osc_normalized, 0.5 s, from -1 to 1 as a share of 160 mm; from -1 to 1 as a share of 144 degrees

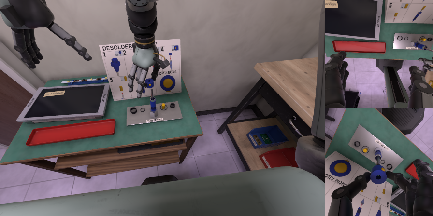R 506 2 245, -1 1 -100, -69 73 1, 28, tips 0 -25 145, 23 78 145, 0 21 146, -23 78 145. L 498 257 371, 0 0 -100, 0 -100 0, 126, tips 0 76 145, 23 -74 147, 0 -74 147, -23 -74 147. Camera 127 -7 580, 58 -7 -81, -11 -99 0

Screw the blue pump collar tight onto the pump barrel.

[-0.045, -0.036, -0.098, 0.000, 0.000, 0.000, 0.80, 0.000, -0.007, 0.000, 0.000, 0.000, 0.000, 0.000, 0.008, 0.001, 0.000, 0.000, 0.000, 0.000, 0.000, 0.000, 0.000, 0.000, 0.000, -1.00, 0.000, 0.000, 0.000, 0.000, 0.000, 0.000, 0.000, 0.000, 0.000, 0.000, 0.000, 0.000]
